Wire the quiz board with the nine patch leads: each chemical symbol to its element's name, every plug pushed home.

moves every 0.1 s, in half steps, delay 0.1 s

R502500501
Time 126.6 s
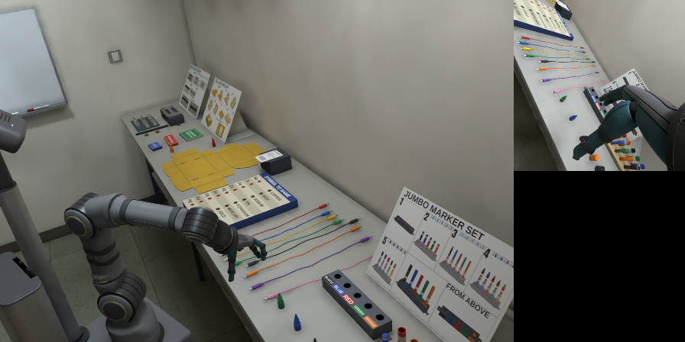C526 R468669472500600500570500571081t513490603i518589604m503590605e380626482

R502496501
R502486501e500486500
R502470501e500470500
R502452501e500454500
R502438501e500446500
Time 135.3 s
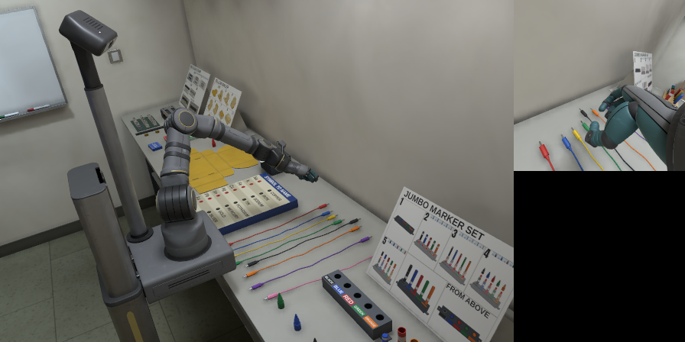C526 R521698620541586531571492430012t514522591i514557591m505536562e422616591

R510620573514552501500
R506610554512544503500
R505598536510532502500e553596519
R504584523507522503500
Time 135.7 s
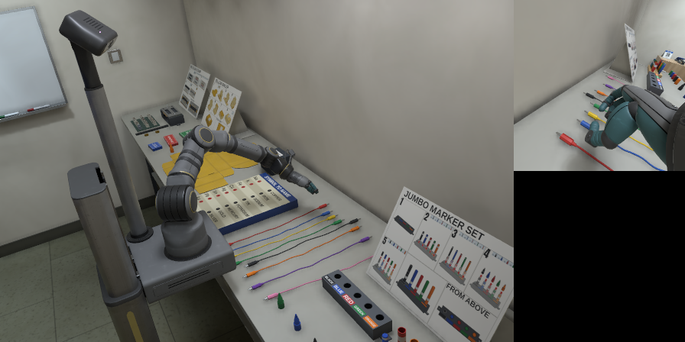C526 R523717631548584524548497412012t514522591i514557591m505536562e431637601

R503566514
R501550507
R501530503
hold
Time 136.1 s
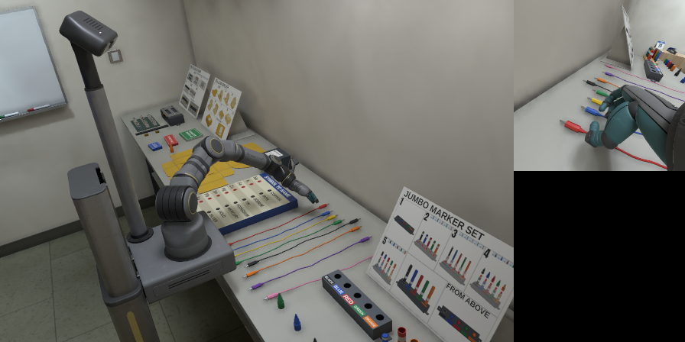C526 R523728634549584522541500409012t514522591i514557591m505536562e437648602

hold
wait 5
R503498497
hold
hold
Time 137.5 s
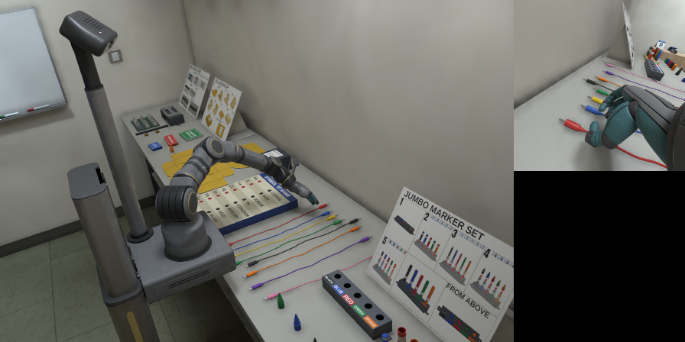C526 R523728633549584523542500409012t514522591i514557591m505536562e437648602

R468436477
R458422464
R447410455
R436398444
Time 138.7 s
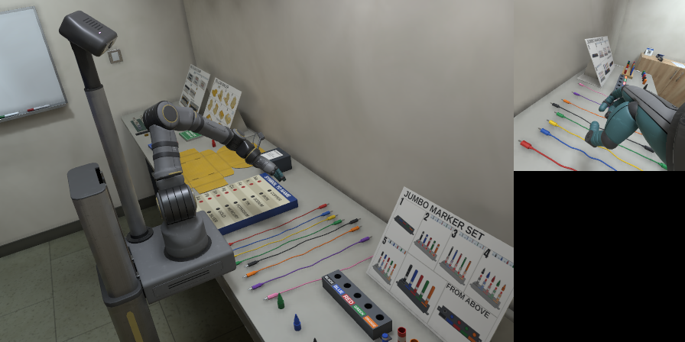C526 R494684609549584524542501409012t514522591i514557591m505536562e412604577

R445436444
R455446452
R464456462498502499500
R478470474
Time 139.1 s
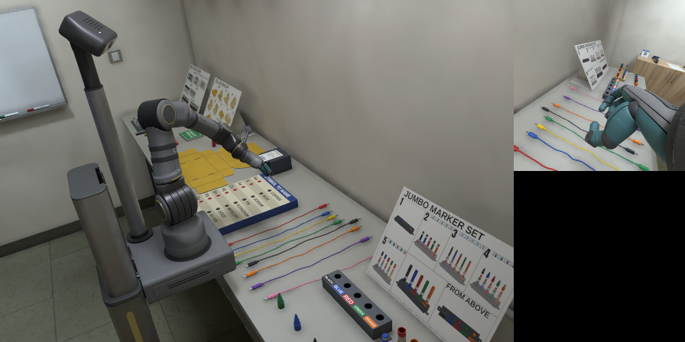C526 R485674600549584524542501409012t514522591i514557591m505536562e415595556

hold
hold
hold
hold
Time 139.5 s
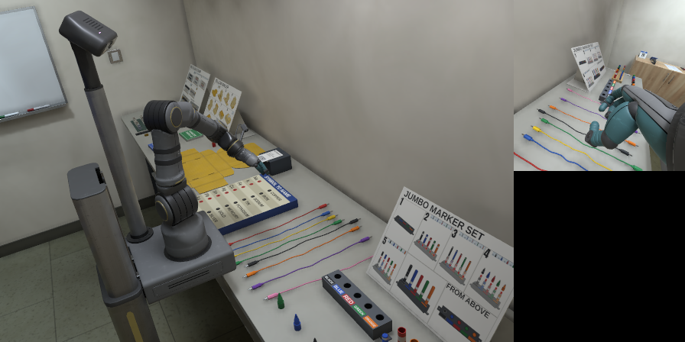C526 R482671598550584523542500409012t514522591i514557591m505536562e421593548

hold
R502498501
R505494504502500501500
R508488512508498501500
R515480521514498501500
R522472530521498502500e525498480
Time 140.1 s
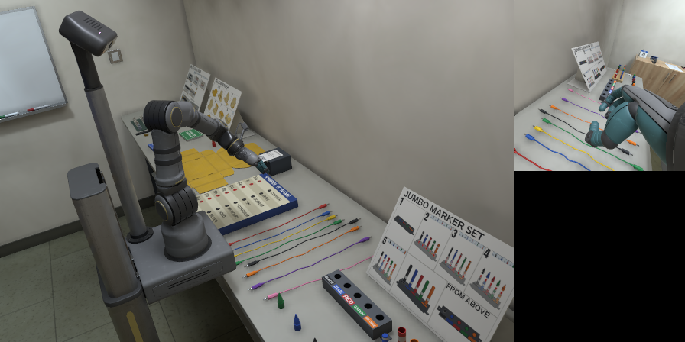C526 R483670599549583525542502409012t514522591i514557591m505536562e421593548

R529466540526498504500e538500476
R538464545530498506500e552504473
R547470549533498509500e564510476
R555482552532500511500e575516485
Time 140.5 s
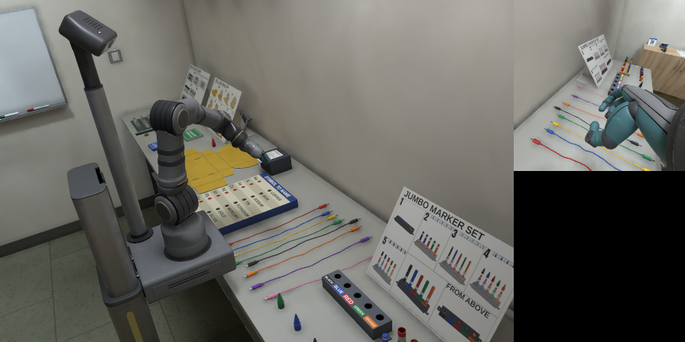C526 R487665606547580537542516411012t514522591i514557591m505536562e426593544

R563500553529500514500e586524496
R566524555525500514500e592530513
R568552555516502515500e593538531
R568578555507502514500e589546551
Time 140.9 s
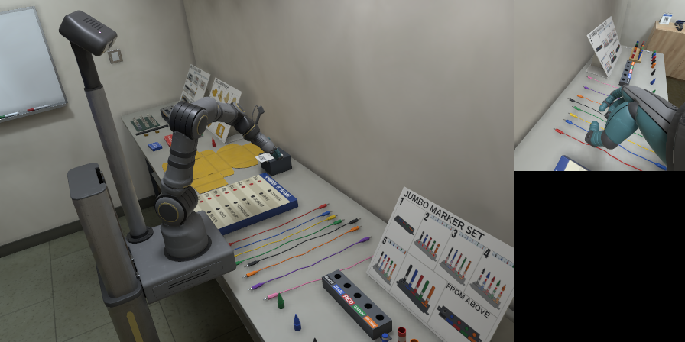C526 R497665614542577549541532415012t514522591i514557591m505536562e439597543

R565602552497500512500e581554571
R558620549491498507500e569560586
R549632543482496501500e554564597
R541634538476494495500e536566605
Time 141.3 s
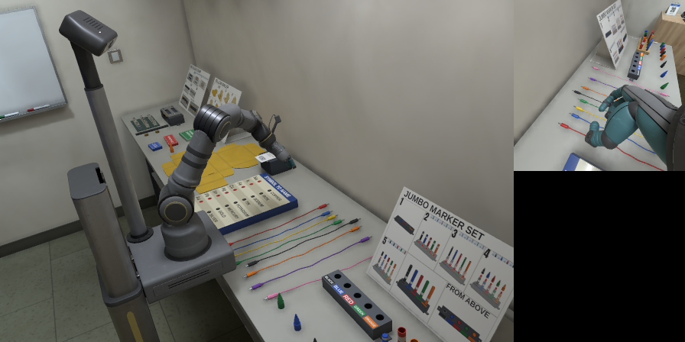C526 R507681623537580548538534414012t514522591i514557591m505536562e453605552

R533628530472492489500e520566607
R528612526472490484500e504562603
R523594522471488482500e493558594
R520576521473486481500e484552584
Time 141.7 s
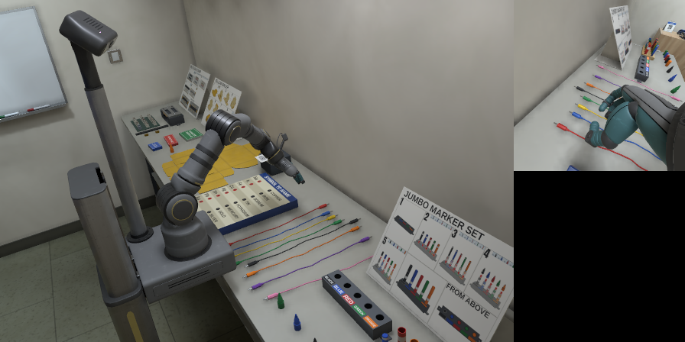C526 R512701628539584537543519412012t514522591i514557591m505536562e458615568

R517558517478486480500e481544570
R513540516483488483500e480536555
R511526511488490487500e484526539
R506514507493494491500
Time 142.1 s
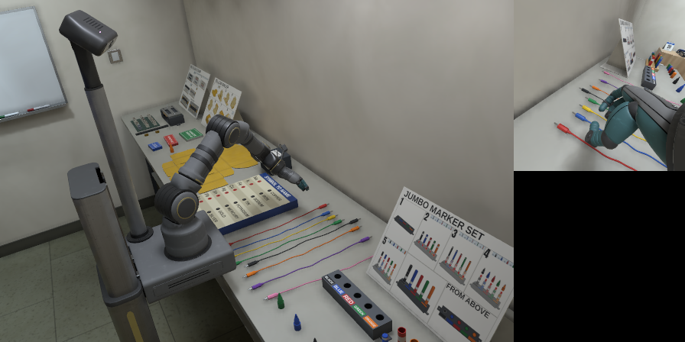C526 R515710631545585529550504413012t514522591i514557591m505536562e455623580

hold
hold
hold
hold
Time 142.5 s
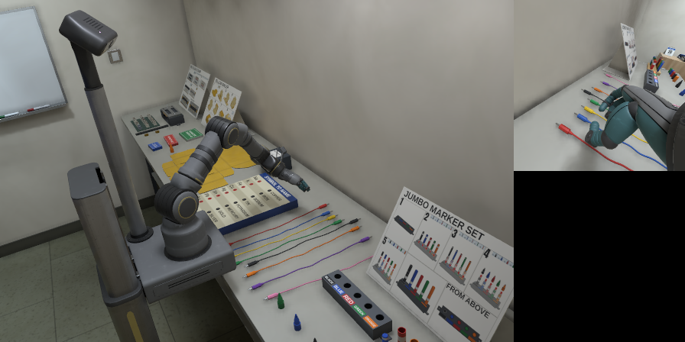C526 R515711631547584528552500414012t514522591i514557591m505536562e454624583

R508516501
R517534505
R526554510
R532566513
R532568513
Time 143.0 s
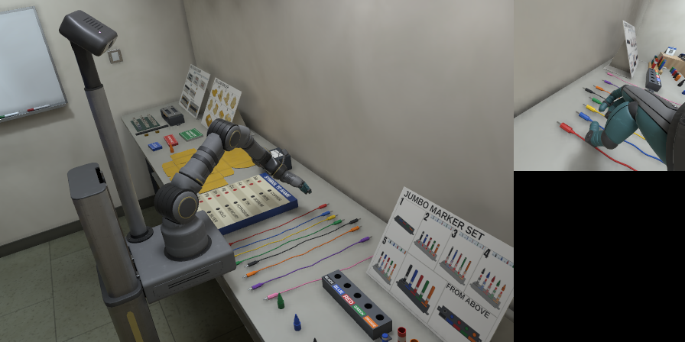C526 R517716632547584528552500414012t514522591i514557591m505536562e455628585

R529562509
R523552507
R519540506
R511526504
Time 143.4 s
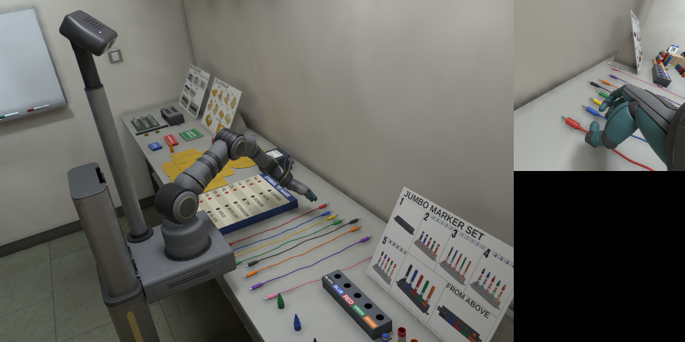C526 R522726634547584528552500414012t514522591i514557591m505536562e458638588

hold
R503504499
hold
hold
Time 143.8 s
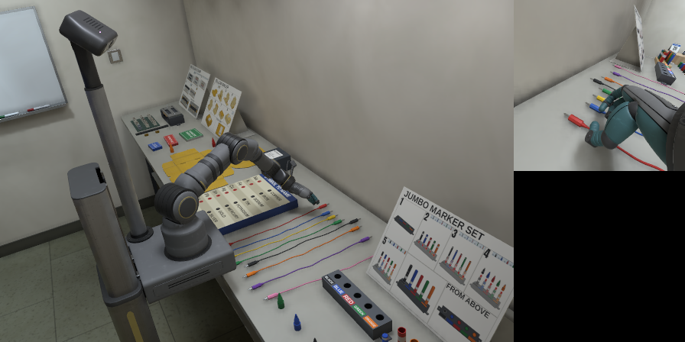C526 R523729635547584528552500414012t514522591i514557591m505536562e459642589

R513508505
R523518512
R534530518
R537540519
R534544518
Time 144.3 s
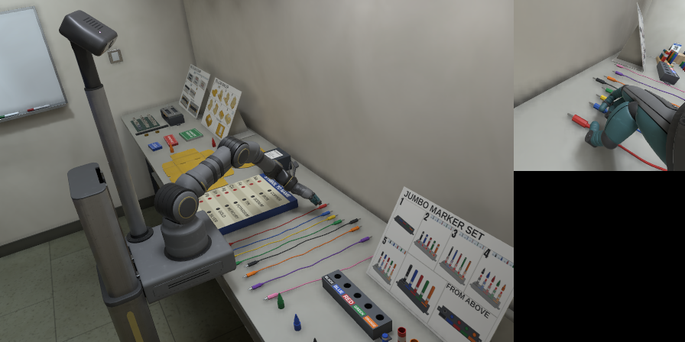C526 R526731636547584528552500414012t514522591i514557591m505536562e459646589

R527544513
R519538507
R511530504
hold
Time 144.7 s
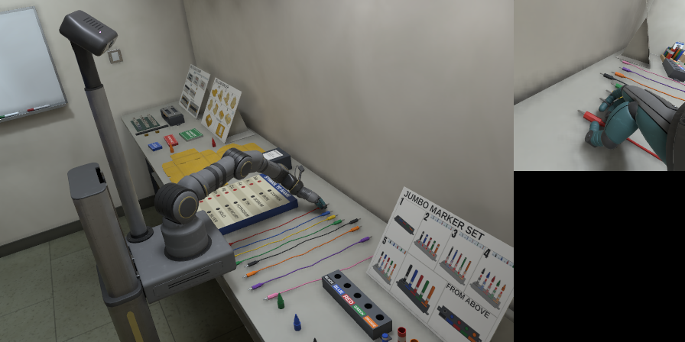C526 R531738639546584528551500414012t514522591i514557591m505536562e460658591

R502508501500500500500
hold
hold
hold
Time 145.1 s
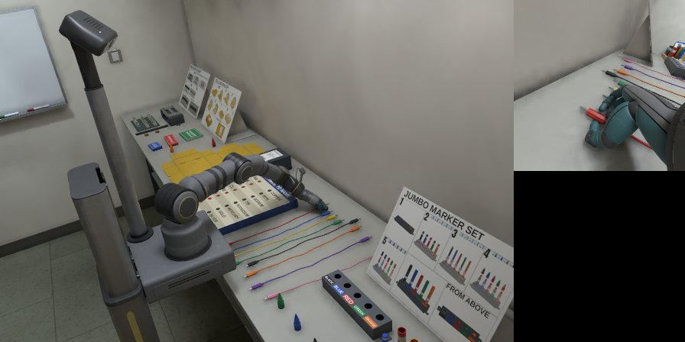C526 R532741639547584528552500414012t514522591i514557591m505536562e459661591

Rm500501500
Rt500499500
R501500498
R501502498
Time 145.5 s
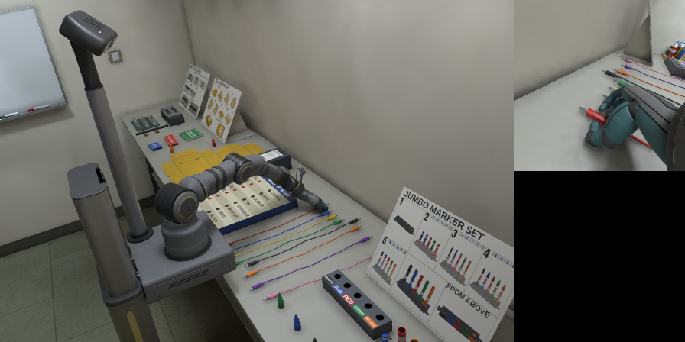C526 R531741639546584528552500414013t514522590i514557591m505537562e459661591

hold
hold
hold
Rt500502500i500498500
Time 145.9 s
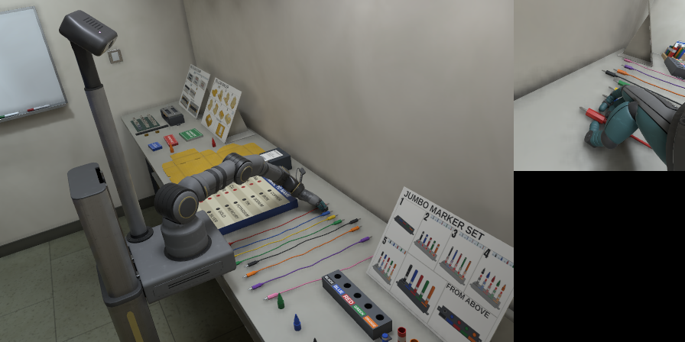C526 R531741639547584528552500414013t514522590i514557591m505537562e459661591

Rt500504500i500495500
hold
Rt500504500i500495500
Ri501495500
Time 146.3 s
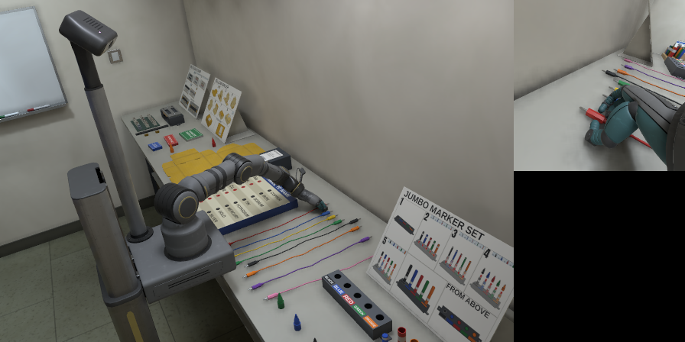C526 R531741639546584528552500414009t515524590i515554591m505537562e459661591

hold
Rt500502500i501495500
Rt500498500i499500500
Rt500502499i500497498m500499499
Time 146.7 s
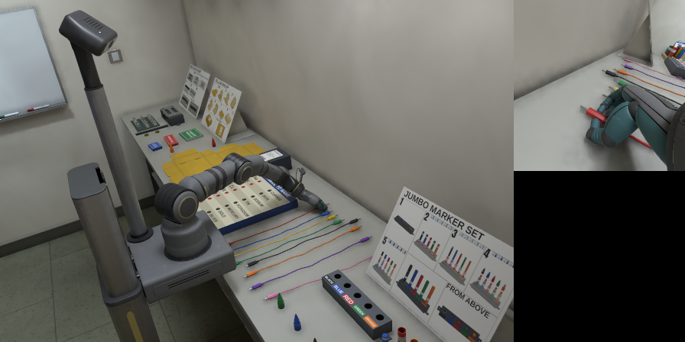C526 R531741639546584528552500414005t515526590i516549592m505537562e459661591

Rt500506497i501495496m500500497
Rt500508497i501493496
Rt500506498i501495498m500500497
Rm500500497
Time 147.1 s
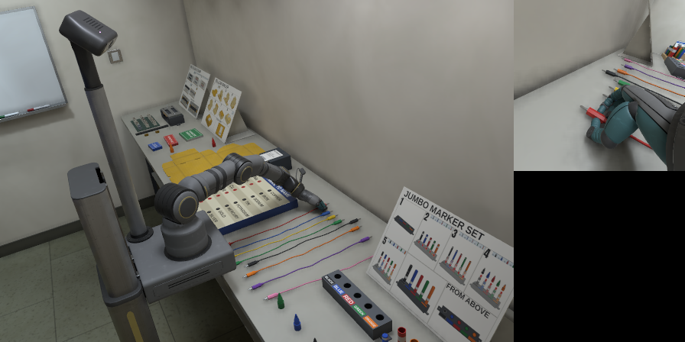C526 R531741639546584528552500414003t515527589i516548590m505537560e459661591

Rt500503500i500497500
Rm500500497
Rt500503499
Ri501496498m500500498
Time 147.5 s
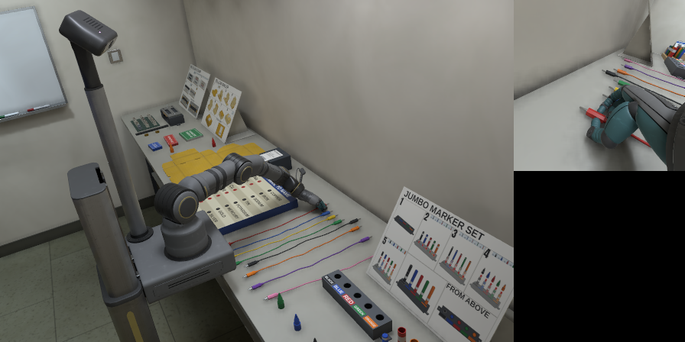C526 R531741639547584528552500414003t515527590i515548591m505537557e459661591

R501498498t500506497i501494497m500500498
R501486498t501510495i502491494
R501468498i502491495m500501498
R500442500499496502500t501505498i501495497
